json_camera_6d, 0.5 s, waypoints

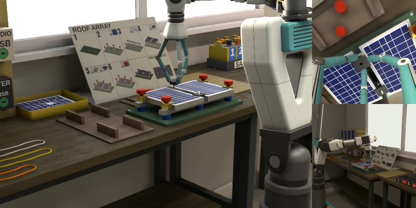R 69 -87 1833, 1 96 28, 95 8 -29, 26, tips 0 -22 199, 13 7 198, -19 11 199. Base. Camera 525, 0 -96 -29
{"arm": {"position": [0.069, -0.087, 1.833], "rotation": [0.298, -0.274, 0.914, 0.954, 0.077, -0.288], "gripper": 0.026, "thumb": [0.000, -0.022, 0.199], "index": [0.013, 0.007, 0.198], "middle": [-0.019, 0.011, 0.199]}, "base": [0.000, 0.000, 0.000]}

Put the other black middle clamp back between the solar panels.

{"arm": {"position": [0.069, -0.070, 1.838], "rotation": [0.298, -0.273, 0.915, 0.954, 0.079, -0.288], "gripper": 0.012, "thumb": [0.000, -0.016, 0.197], "index": [0.013, 0.006, 0.197], "middle": [-0.013, 0.004, 0.196]}, "base": [0.000, 0.000, 0.000]}
